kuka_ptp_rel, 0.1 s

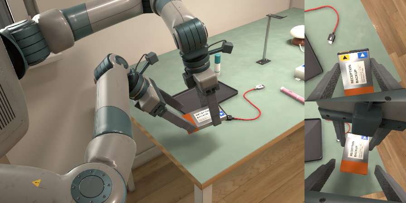R joints 76 -13 -86 104 -146 92 77, 508 303 118, 58 39 -72, 56 -83 0, 100. L joints 102 58 -103 118 -100 85 94, 576 351 108, 19 13 -97, 56 -83 0, 74. Torso joints 636. Camera 685 -316 606, -34 76 -55, 93 34 -10

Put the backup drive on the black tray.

R: PTP_REL {A1 2.23, A2 2.00, A3 0.01, A4 3.63, A5 2.28, A6 0.67, A7 2.14}
L: PTP_REL {A1 0.02, A2 0.86, A3 0.00, A4 -0.08, A5 0.29, A6 -0.09, A7 -0.43}
L: GRIP(64.4)
